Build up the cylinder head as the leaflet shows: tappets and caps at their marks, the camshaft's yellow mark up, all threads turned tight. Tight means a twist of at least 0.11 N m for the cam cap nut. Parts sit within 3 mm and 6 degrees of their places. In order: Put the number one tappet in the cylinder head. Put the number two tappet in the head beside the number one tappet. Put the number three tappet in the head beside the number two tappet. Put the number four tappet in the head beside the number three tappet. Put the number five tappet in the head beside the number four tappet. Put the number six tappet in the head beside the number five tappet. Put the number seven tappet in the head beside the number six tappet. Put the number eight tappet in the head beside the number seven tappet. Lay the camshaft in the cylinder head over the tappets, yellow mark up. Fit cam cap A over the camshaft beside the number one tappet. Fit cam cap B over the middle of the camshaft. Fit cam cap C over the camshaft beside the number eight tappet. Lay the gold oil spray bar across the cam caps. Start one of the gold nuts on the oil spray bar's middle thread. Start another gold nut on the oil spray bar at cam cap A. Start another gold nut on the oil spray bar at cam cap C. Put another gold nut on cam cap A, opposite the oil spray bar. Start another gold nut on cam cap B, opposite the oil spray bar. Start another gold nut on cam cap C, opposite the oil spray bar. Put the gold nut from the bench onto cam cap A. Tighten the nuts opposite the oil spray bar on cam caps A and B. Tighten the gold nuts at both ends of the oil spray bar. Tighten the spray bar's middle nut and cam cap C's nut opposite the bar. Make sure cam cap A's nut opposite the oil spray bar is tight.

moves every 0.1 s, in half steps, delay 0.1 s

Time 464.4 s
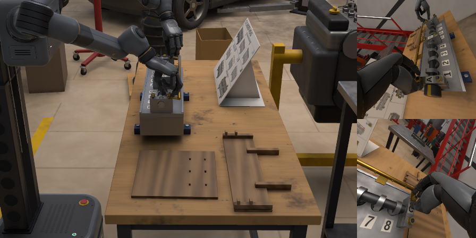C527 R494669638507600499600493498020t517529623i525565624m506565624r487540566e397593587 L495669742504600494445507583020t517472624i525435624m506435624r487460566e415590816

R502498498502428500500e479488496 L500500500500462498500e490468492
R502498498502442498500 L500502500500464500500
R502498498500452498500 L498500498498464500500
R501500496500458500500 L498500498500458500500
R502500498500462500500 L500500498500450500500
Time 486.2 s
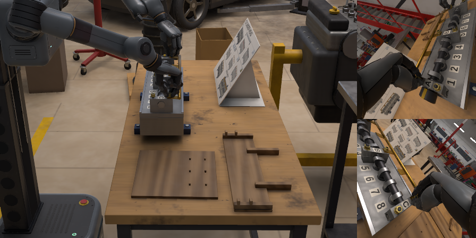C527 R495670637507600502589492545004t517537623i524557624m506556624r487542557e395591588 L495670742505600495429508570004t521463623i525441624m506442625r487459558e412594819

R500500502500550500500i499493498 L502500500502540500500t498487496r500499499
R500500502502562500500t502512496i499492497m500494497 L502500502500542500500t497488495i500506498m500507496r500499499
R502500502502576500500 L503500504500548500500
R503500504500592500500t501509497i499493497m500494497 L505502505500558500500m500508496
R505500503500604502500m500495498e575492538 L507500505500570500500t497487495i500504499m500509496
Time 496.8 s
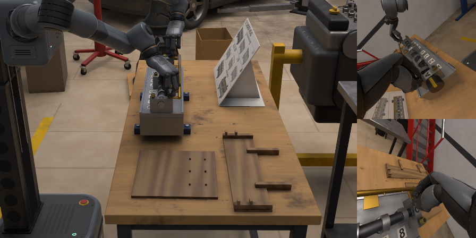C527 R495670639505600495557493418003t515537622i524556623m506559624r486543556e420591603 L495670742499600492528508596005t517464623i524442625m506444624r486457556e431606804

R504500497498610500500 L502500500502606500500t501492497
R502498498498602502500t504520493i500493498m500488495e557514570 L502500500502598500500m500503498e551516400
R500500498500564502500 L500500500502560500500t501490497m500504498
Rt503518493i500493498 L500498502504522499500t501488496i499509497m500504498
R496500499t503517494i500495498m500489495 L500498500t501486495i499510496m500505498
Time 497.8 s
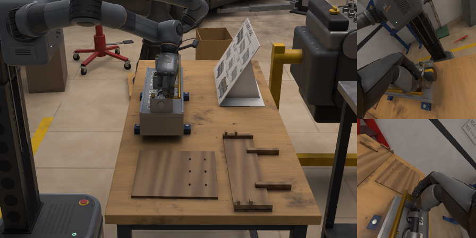C527 R496670638501600493482493402004t516537623i524556623m506558624r486543556e432593616 L495670742494600496587507549004t517465623i524443624m506445623r486457556e442610784

R498498498500496502500t499500500i500500501m500501500 L500496500500494500500t500501500i500499500m500499500
R498496498500494502500t500499500i500501500 L500496500500494498500t500501500i500499500
R498496500500492500500t500499500i500502500m500502500 L498496500500492498500t500502500i500499500m500498500
R498496500500486500500t500499500m500503500 L498494500500486500500t500502500i500499500m500498500
R496496501500478500500t500497500i500504500m500504500 L498494500500478500500t500504500i500497500m500496500
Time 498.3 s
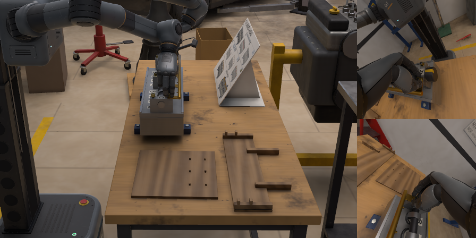C527 R496669638501600493487493401008t516535623i525558624m506561625r486543556e431592615 L496669742495600495584507554009t517467623i525440625m506443624r486457556e441609787

R498496500500450500500t500494500i501507500m500505500r500498504 L498498500500450500500i500497499
R498498500500416500500t501494500m500503500r500499505e452482447 L498500502500416500500t500502500i500496500m500495500r500502504e456478583
R494498501500396500500t501497501i500503501r500500507 L495498503500398500500t500501500m500496500r500503506
R492498502500392500500r500499506 L492496502500394500500t500501500i500498500r500502508e427462591
R493500497500392500500r500499505e413502426 L494498499498398498500m500498501e426458577
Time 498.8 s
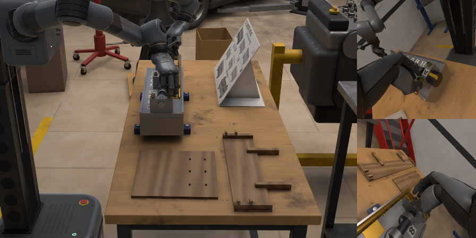C527 R496669638505600494552492415020t517529624i525565625m506565625r487542562e417589601 L495669742498600494532506594017t517470623i525436625m506437624r487460561e429603807

R497502496502392500500 L498500498498404498500r500500504
R497502496502392500500 L498502498498416500500
R497502496502396500500r500500501 L498500498500428500500r500500502e457452519
R499498496502408498500 L498500498500442498500
R501498496502422498500e467492490 L500500498500452498500
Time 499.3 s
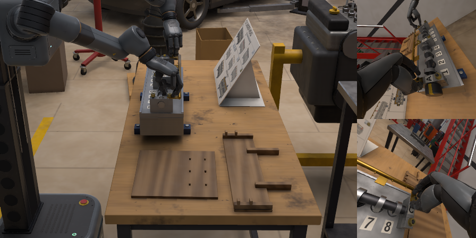C527 R495669638507600499600493497020t517529624i525565625m506565625r487540566e397592588 L495669742503600494456506589019t517471623i525435624m506435625r487460566e415591816

R501500496500438500500 L500500500500460498500
R504498497500448500500e494496499 L500500500498464498500
R502500498500456500500 L498500500498466500500
R500500498500462500500 L498500498500468500500
R500498500500464500500 L500500498500464500500
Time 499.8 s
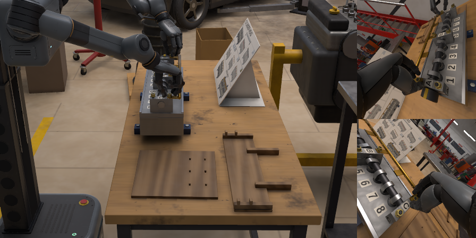C527 R495669637507600503588492547020t517529624i525565625m506565625r487540567e395590588 L495668742506600495427507568019t517471623i525435624m506435625r487460567e413586816

R500500500500466500500 L500502500500456500500
R500500498500464500500 L502500500500440500500e507520505
R500500498500460500500 L502498498500426498500
R500500498500452500500 L501498494500412498500
R502502498498442502500 L503500495498402498500e554500454
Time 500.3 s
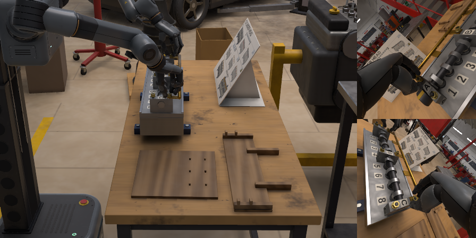C527 R495669637506600505566492575020t517529624i525565625m506565625r487540567e400592589 L495669742507600499402507520019t517471623i525435624m506435625r487460567e416592815

R502500500498428502500 L505500495500396498500
R502500500500412500500e570528531 L504500497500394500500
R504500499502400500500 L502500498500392502500
R504500501500394500500 L504500499500392502500e564504405
R502502500498392500500 L502502500502392502500
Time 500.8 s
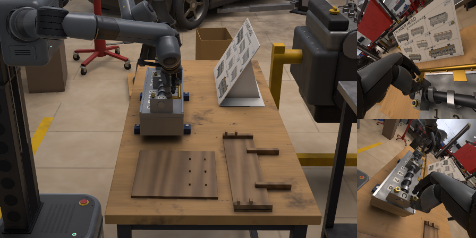C527 R495668637502600508494493600020t517529624i525565625m506565625r487540567e419600598 L495669741506600504429507430019t517471623i525435624m506435625r487460567e434592795

R502502500498390500500e590532588 L502500498502392502500
R502504502496390501500 L500504500500392502500e534504409
R503502504496392501500e564518595 L500504500498394502500e522476397
R500502500496424501500 L500498498500426502500e509476425
R500498498496468501500 L499496496500470500500
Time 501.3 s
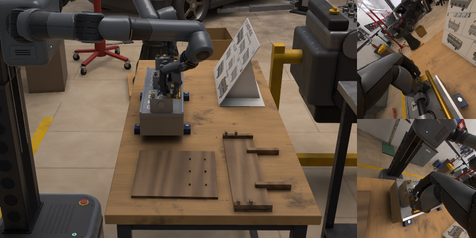C527 R496669638495600506413493549020t517529624i525565625m506565625r487540567e437607620 L496670741500600506519506402019t517471623i525435624m506435625r487460567e441591772

Rt500499499 L498498498500494500500
R500500498
hold
hold
Le502512510
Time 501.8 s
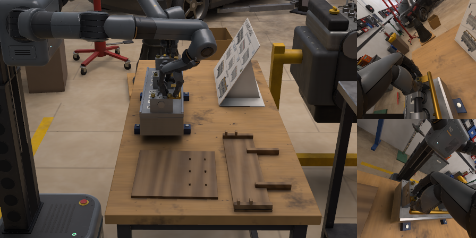C527 R495669637495600504410493543020t517528623i525565625m506565625r487540567e437607621 L496669741499600507525507404019t517471623i525435624m506435625r487460567e442591771

Le505532524
Le506546529
Le506550527
Le505552524
hold
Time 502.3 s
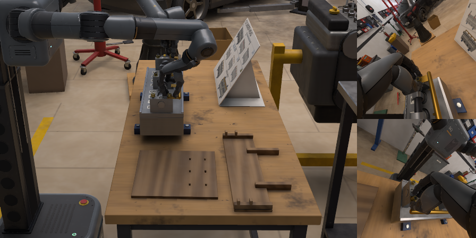C527 R495669637495600503410494543020t517528623i525565625m506565625r487540567e437607621 L496669741499600506525507403019t517471623i525435624m506435625r487460567e443602777

Le501516506
hold
hold
hold
hold
Re494510493
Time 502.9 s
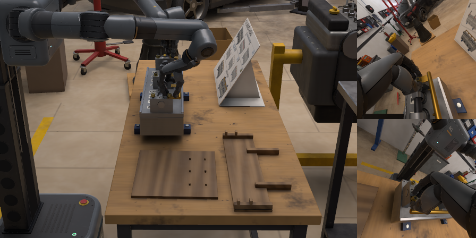C527 R496669637495600503410494543020t517528623i525565625m506565625r487540567e437607621 L496669741499600507525507404019t517471623i525435624m506435625r487460567e443604778

Re496522489
Re496520491
hold
hold
hold
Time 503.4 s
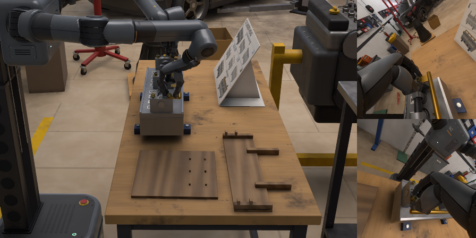C527 R495669637494600503410494543020t517528623i525565625m506565625r487540567e437610619 L496669741499600507525507403019t517471623i525435624m506435625r487460567e443604778

hold
Re500508498
hold
Rt500504501i499494500m500495500 L500500500t500497500i500504500m500506499
R498502500500502500500 L500502500498504500500e498492502
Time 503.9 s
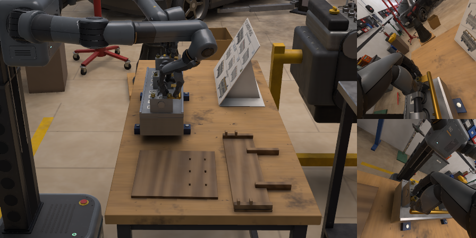C527 R495669637494600503410493543019t517529623i525564625m506564625r487540567e437611619 L496669741499600507525507403018t517470623i525436624m506436625r487460567e443605778

R498502498500506500500t500505500i499493500m500494500 L498504500498508500500t500497501i500504500m500505500e498488502
R498502498500508500500t500506500m500495500 L498502500500508500500t500497500i500504500m500503500e498492502
R500502500500508500500t500508498i500495499m500497499r500500499 L498502500500508500500t500497500i500504500e499498504
R500502500500508500500t501514495i499493497m500494497r500500497 L500500500500508500500i500501500e498494502
R500502500500514500500t500503499i500499499m500498499r500499500 L500500500500514500500t501490497i500505498m500504498r500500498e497494507
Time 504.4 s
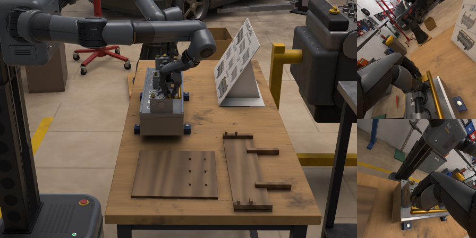C527 R495670637495600503413494549005t517536623i524557625m506558624r487541566e436611617 L496670741499600506518506402008t517466623i525440625m506442624r487460567e443602779

R500500500500524500500t500502500r500500501 L500500498500524500500t501486495i499507497m500506497r500500497
R498500500500548500500t500502500i500497499 L498500498500548500500t501490497i500506498m500505498
R498502500500580500500t501508498i499494498m500496498r500501499 L498500500500580498500t501489496i499507497m500506497r500500497
R498502498502604500500t502513496i499492498m500495498r500500497e428478411 L498500500500602498500t501486495i499509497m500507497r500500497e466474570
R496500499502612500500t502511496i499493498 L498500500500610500500t502483493i499510496m500508496r500500497
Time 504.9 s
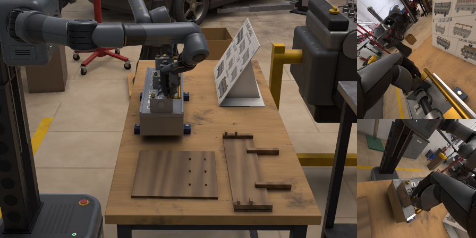C527 R495670637498600506455494589005t516536623i524557625m506558624r487541565e426608603 L495670741504600506461507408005t517464623i525441624m506443624r487460562e438598790

R496500501502612500500t502509497i500494498m500496498r500500497 L498500500500612500500t502480492i499511496m500510495r500500497e444478587
R498500500502610500500t502507498i500496498m500496498r500500497 L498500500500612500500t502478491i499513495m500511494r500500497
R498500500502602500500t502507498i500496499m500497499r500500497e413462453 L498500500500612500500
R498500500500588500500r500500497 L500500500498612500500t502478491i499514495m500512494r500499498
R498500500500574500500m500497498r500500497 L500498500498606500500t502479491i499513495e429494562
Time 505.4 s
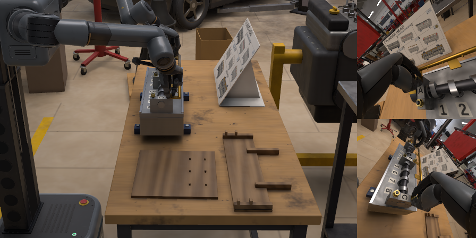C527 R495670637504600506548493588005t516536623i524557625m506558625r487540560e403599588 L495670742507600501401507489004t518463622i525441624m506443624r487459558e420596813

R500502500500562498500 L500500500500598500500t502480492m500511495r500499499
R500502498500552498500t502506498r500501498 L500500498500586500500t501482493i499512496r500499499
R500500498500546498500m500498499 L500500498498572500500t501483494m500510496r500499499
R500500498500542500500t502507498m500497499r500501499 L500500498498560500500t500485494i499511496m500509496r500499499e498470490
R498500498502542500500t502508498m500497499r500501499 L500500498500548500500
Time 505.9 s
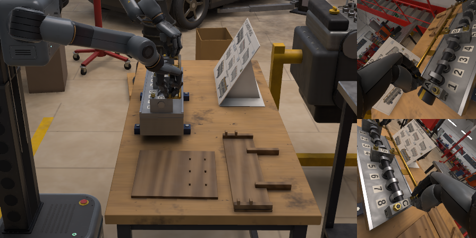C527 R495670637507600503583493555005t517535623i524557625m506558624r487542557e395596586 L495670742507600495421508561004t518463623i525441625m506444624r486458557e412591818

R498500498502544500500t502509498i500495498m500496499r500501499 L500500498500540500500t500487495i499510496m500508496
R500500502500548500500 L500500498500536502500t500488496i499509497
R500500502500556500500t501507498 L500500498500538502500m500507496
R500500502500566500500t501506498m500497498e517506505 L498500498500542500500
R500500502500580500500t501505498i500496498 L498500500502550500500
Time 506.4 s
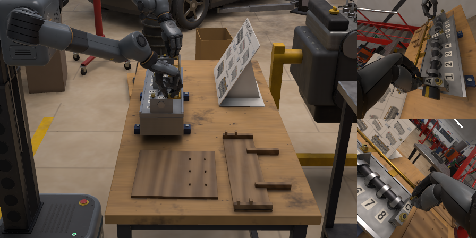C527 R495670638507600500599493508005t517536623i524557625m506558625r486543556e395598585 L495670742505600493449508586005t517464623i525441624m506444624r486457556e415592816

R500500502500596500500t502504499i500496499m500498499r500500501 L498500500502560502500i499508497m500506497
R502500502502608498500t502506499m500497499e579508535 L500498500500574502500
R502500502500612498500t502509497i499493498m500495498 L500498500500590500500
R502500500500612500500t501509497i500494498m500496498 L500498500500602500500e569542439
R502500500500612502500t501504499i500497499m500499500 L500498498500610500500
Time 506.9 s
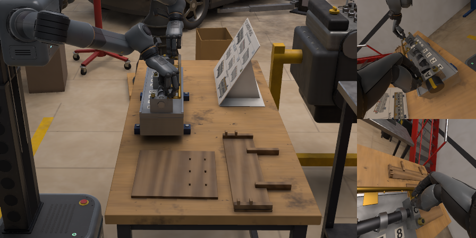C527 R495670638506600495562492422005t517536623i524557625m506557624r486543557e416601596 L496670742499600492521508598005t517463623i525441624m506443624r486457556e428604808

R502500500500614502500t501505499e583514577 L500498498500612500500e572532403
R502500500500614502500t502508498i500496499m500498499e574504581 L500498498502612500500
R500500500500592502500t502507498i500497499e553488571 L500498498502592500500
R498500500500548502500t502505499i500498499m500499499 L500498500502548500500
Rm500498499r500499501
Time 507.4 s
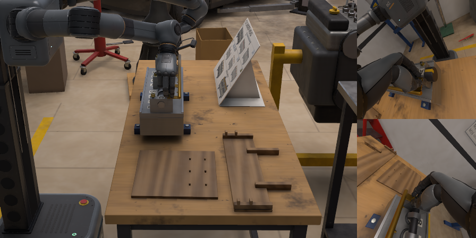C527 R496670638500600493483493402005t517535623i524557625m506558624r486543557e432601612 L496670742494600494586508550003t518463623i525442624m506445623r486457556e442610785

Rt502506498i500496499
Rt501507498m500497499 L498500500
Rt501506498r500501500
R498498500t501503499i500498499m500499499 L498498500t499493498i500504499m500502499
R498498500500496500500t501500500i500500499m500500499r500500499e498488502 L498498500502496500500t500499500i500501500m500501500
R498496500500494500500t500499500i500501500m500501500r500499500e496480503 L498496500502492500500t500501500i500499500m500499500
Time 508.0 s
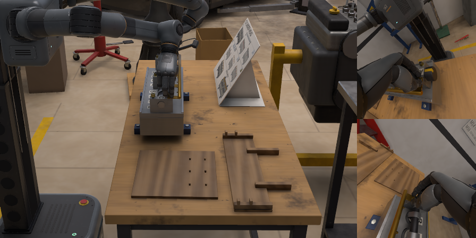C527 R496670638500600493482493402006t517536623i524558625m506558624r487543558e432600613 L496670742494600495587508549004t518464623i525442624m506445623r486457556e442610785

R498494500500494500500t500498500i500502500m500502500e496482501 L498496500502492498500t500501500i500498500m500498500
R498494500500490500500t500498500i500502500m500503500e495488497 L498494502502488498500t500501500i500498500m500497500
R498496498500480500500t500497500i500502500m500503500e490488490 L498494502500480500500t500502500i500497500m500497500
R498496500500460500500t500495500i501507499m500505500r500499503 L498496502500460500500t500505500i500496500m500493501r500501503
R498498500500426500500i501505499r500499505 L498500502500426500500t499504500r500502506e464484573
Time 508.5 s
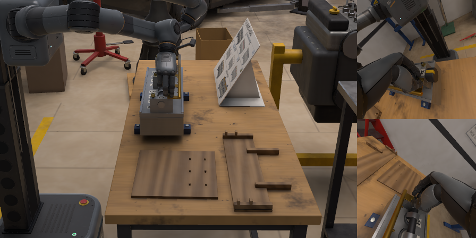C527 R496669638501600493496493400013t517532623i525561625m506562624r487541558e429596610 L495669742495600495579507561011t518467624i525439624m506442623r486457556e439609791

R496500501500402500500i500503500r500499506 L496500503500402500500m500495501r500503507
R494498501502396498500r500500505 L495498503500394500500i500499500r500501506e430464594
R494498499502394498500 L494498501500396500500t500501500i500499500m500498500r500500504
R495500497500392500500r500500502 L496498499498402498500t500501500m500499500r500500503
R497502496500394500500 L497500496498412498500e438456545
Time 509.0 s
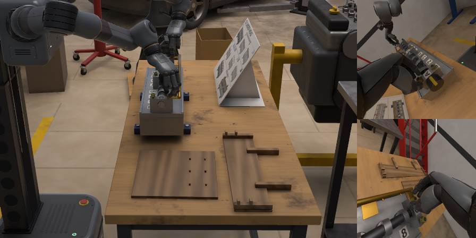C527 R495669638506600495577492436020t517529623i525565625m506565624r487540565e409595593 L495669742500600493501507600019t517471623i525435624m506435625r487460565e422600813

R497500496502398500500r500500501 L498500498500424498500r500500501
R499498496502404500500 L498500500500438498500
R499500496502418500500 L500500500498450498500
R501500496502432500500 L500500500500458500500e487462495
R504500497502442500500 L500500500500462500500
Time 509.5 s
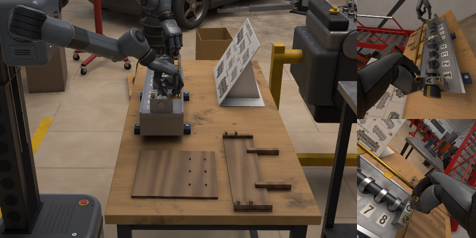C527 R494669638507600500599493512020t517529623i525565625m506565624r487540567e395595586 L495669742505600494447508584020t517471623i525435624m506435625r487460567e415591816

R504498497502450498500 L500500498500466500500
R500498498500456498500 L498500498498468500500
R500500498498460500500 L500500498498464500500
R500500498498464500500 L500500500500456500500
R500500500500462500500 L500500500500444500500e503522505
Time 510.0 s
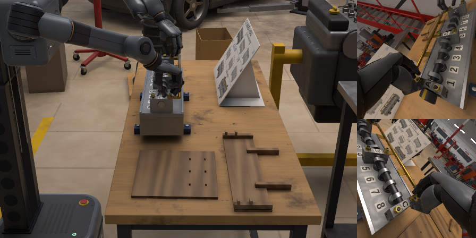C527 R495669637507600504581492558020t517529623i525565625m506565624r487540567e396593587 L495669742506600496419507559020t517471623i525435624m506435625r487460567e412589817

R500502500500458502500 L502498498500430498500
R500500498500452502500e531508510 L501498494500418498500
R502500498500444500500 L503500495500406500500e549500461
R502500500500432500500 L504500497500398500500
R502500500500416500500 L504500497500394500500
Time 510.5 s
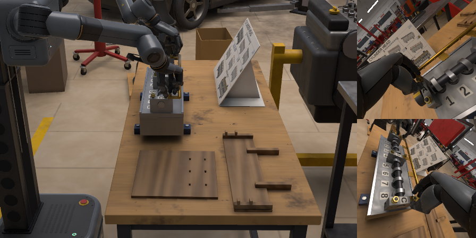C527 R495669637505600506548493588020t517529623i525565625m506565624r487540567e404596590 L495669742507600500401507488020t517471623i525435624m506435625r487460567e422591810

R502500500500404500500e580530543 L504500497500392500500e572498414
R502502500500398500500 L504500497502392502500
R504500501498394500500 L504500497502392502500e558508406
R502502500498392500500 L500502498500392502500
R502502502496392501500e580526592 L500502500500394502500e538510415
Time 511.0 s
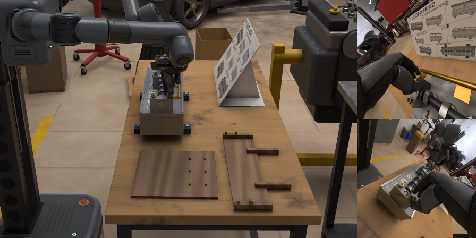C527 R495669637499600507458493591020t517529623i525565625m506565624r487540567e427606605 L496669741505600505457507410020t517471623i525435624m506435625r487460567e438594787

R502504502496394501500e569514596 L500504502499394504500e527484403
R502500502496414501500 L500500500500412502500e514474411
R500500498496454501500 L499496496500454500500
hold
hold
